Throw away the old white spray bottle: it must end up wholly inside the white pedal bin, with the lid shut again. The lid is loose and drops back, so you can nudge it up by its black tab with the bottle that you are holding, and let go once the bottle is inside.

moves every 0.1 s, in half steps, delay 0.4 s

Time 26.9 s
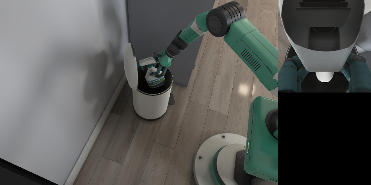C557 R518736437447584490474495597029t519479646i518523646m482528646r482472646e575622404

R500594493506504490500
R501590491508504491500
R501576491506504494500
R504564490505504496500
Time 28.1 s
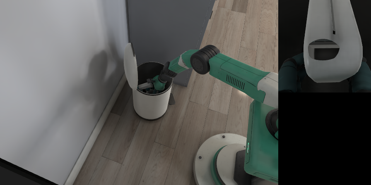C557 R517784435460591500480491598030t519478646i518523646m482527646r482472646e569666399

hold
Rt500494500i500507500m500506500r500494500
Rt500487500i500514500m500513500r500487500
hold
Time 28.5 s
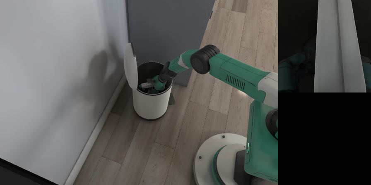C557 R517785434460592500480491598049t519468646i518532646m482534647r482466646e569666399

Ri500508500r500492500
hold
hold
R500500500
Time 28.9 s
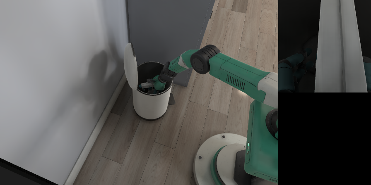C557 R517785434460592500480491598063t518461646i518539646m482539647r482461646e569666399

R500492500
R498480499497504501500
R494454499493508503500
R493430496491514504500
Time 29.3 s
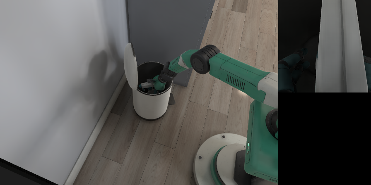C557 R517785434460592500480491598077t518454646i518546646m482547647r482454646e569666399

R493406493490518505500
R494396487487520506500
R495388481486520508500
R495388474486522508500
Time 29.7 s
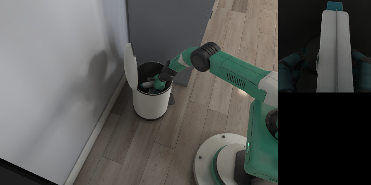C557 R517781434459591499483493598077t518454646i518546646m482547647r482454646e569661400

R493394465486522508500
R491398454486522508500
R488410439485522505500
R483418424483524504500
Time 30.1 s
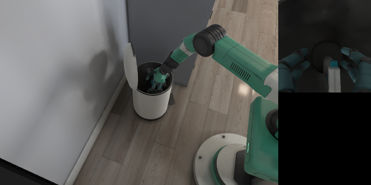C557 R515760432455589498497501600077t518454646i518546646m482547647r482453646e567639401

R478430414483526504500
R472438412483526504500
R463442416484530507500
R454444429486534508500
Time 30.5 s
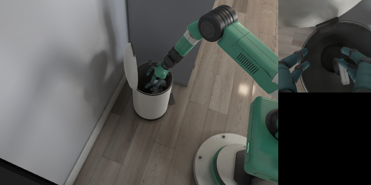C557 R513739423450586497513511599077t518454646i518546646m482547647r482453646e566617397

R453450455490536508500
R453454481492536509500
R463460510495538509500
R479466534495538509500
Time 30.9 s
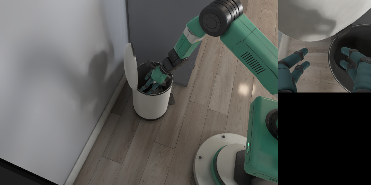C557 R507725405446584498531522592077t518454646i518546646m482547647r482453646e562602386

R513468543496538507500
R546468543494536506500
R576470544495534504500
R593476543496530502500
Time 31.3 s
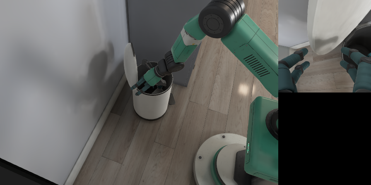C557 R498715401442581508552530580077t518454646i518546646m482547647r482453646e558595377

R601472534496528502500
R599460519497526505500
R586450494499520506500
R570446477500516507500
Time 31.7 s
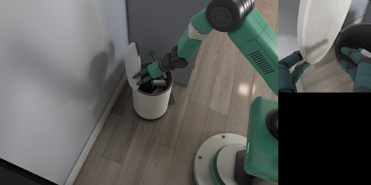C557 R506709410442579520569535563079t518451646i518546646m482547647r482453646e563589378

R548458476500510504500
R527476484499504502500
R509490494499502502500
R502496497
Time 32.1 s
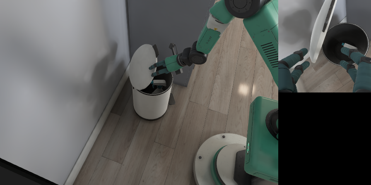C557 R526701414444577528578539549078t518453646i518546646m482547647r482453646e575580380

R500500500500500500500
hold
hold
hold
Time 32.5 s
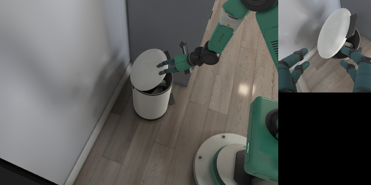C557 R533695410443576531579541545078t518453646i518546646m482547647r482453646e580573377

hold
hold
hold
hold
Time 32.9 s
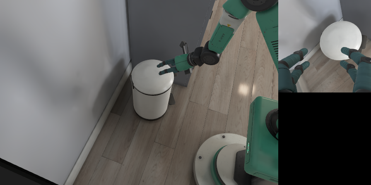C557 R533695410443576531579541545078t518453646i518546646m482547647r482453646e580573377

hold
hold
hold
hold
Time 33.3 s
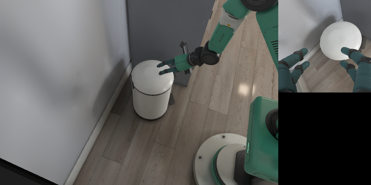C557 R533695410443576531579541545078t518453646i518546646m482547647r482453646e580573377

hold
hold
hold
hold
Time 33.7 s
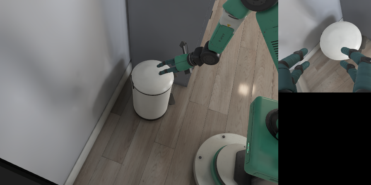C557 R533695410443576531579541545078t518453646i518546646m482547647r482453646e580573377

done
